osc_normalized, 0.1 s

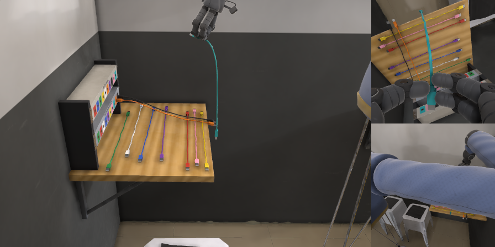R 542 -652 1266, 38 9 -92, 36 90 24, 4, tips 0 -16 159, 15 7 160, -15 14 161. Base. Camera 594 594 1557, 0 -88 -47, -100 0 1

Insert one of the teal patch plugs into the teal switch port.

[0.132, -0.016, -0.081, -0.018, 0.012, 0.026, 1.00, 0.000, 0.000, 0.000, 0.000, 0.000, 0.000, 0.000, 0.000, 0.000, 0.000, 0.000, 0.000]
